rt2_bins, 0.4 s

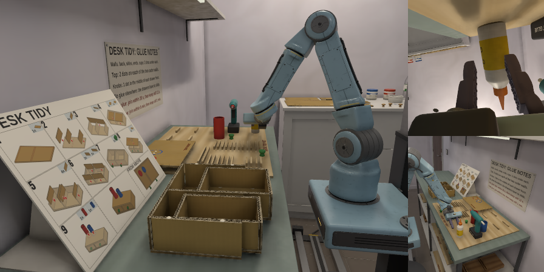R 365 -277 919, 3 -85 -52, 100 3 0, 31. Base. Camera 381 976 1205, 18 -95 -26, -98 -18 -3

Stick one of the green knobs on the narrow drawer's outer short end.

0 127 161 129 168 139 142 145 128 128 128
